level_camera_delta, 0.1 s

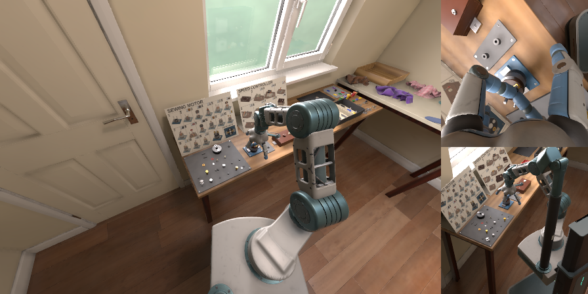R 221 688 592, 9 97 20, -88 18 -45, 0, tips 0 -8 127, 98 0 156, 0 9 127, -97 0 156. Base. Head -1 50. Camera 1495, 0 77 64, 100 0 0

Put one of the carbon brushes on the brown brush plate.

R500504501499500501500t500503497i500500500m500495496r499500500 B500500500
